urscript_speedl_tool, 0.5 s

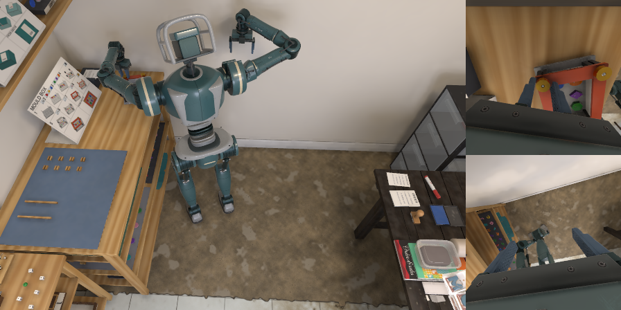R 49 1115 1540, -1 100 1, 100 1 -6, 110. L -678 1324 1577, 0 100 0, 96 0 -27, 31. Base. Camera 1402, 0 81 59, 100 0 0

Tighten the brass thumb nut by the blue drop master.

speedl(in_tool([0.000, 0.000, 0.000, 0.00, 0.00, 0.00]), a=5) # right
rq_move(0) # right
speedl(in_tool([-0.001, 0.000, 0.000, -0.01, 0.00, -2.08]), a=5) # left
rq_move(183) # left
set_base([0.000, 0.000, 0.000])
